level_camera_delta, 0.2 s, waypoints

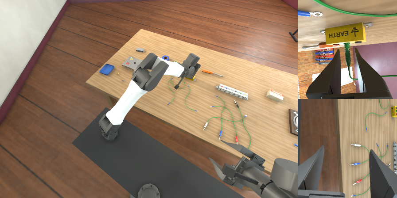R 248 479 78, -18 72 67, 53 -50 69, 75. L 293 647 607, 57 54 61, -73 0 68, 25. Camera 692, 0 85 53, 100 0 0

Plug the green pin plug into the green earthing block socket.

L501499501500500500511
